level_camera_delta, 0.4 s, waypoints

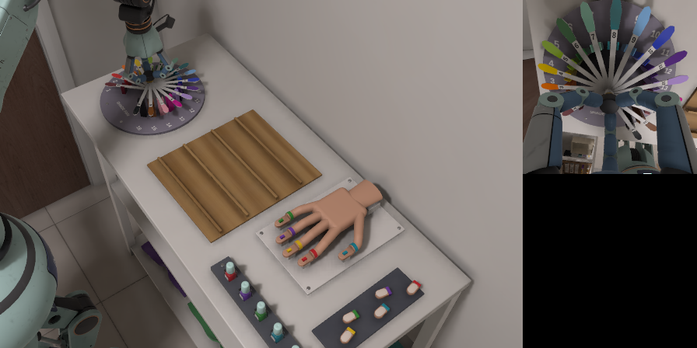R -276 956 1107, 1 100 1, 32 0 -95, 22, tips 0 -20 132, 17 8 131, -16 10 132. Base. Camera 1829, 0 77 64, 100 0 0

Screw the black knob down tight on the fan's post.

R499482500500501500525t500486503i515510507m484509506 B500500500
